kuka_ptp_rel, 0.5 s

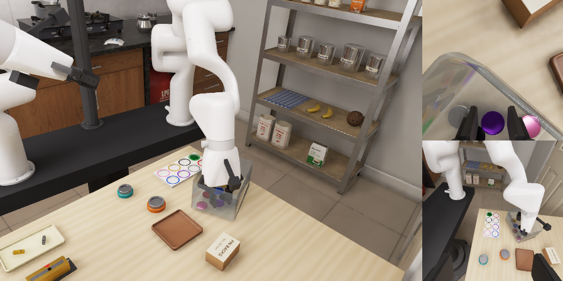R joints 14 -25 -20 126 47 90 -111, 394 -194 1144, -7 82 -56, 98 16 10, 89. L joints 34 26 -8 118 6 21 0, 582 83 797, 24 -10 -97, -36 -93 0, 37. Camera 1045 -420 1399, -61 59 -52, 66 75 7

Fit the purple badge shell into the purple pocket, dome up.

L: PTP_REL {A1 -0.22, A2 0.58, A3 0.19, A4 0.00, A5 0.15, A6 -0.48, A7 -0.17}
L: GRIP(32.0)
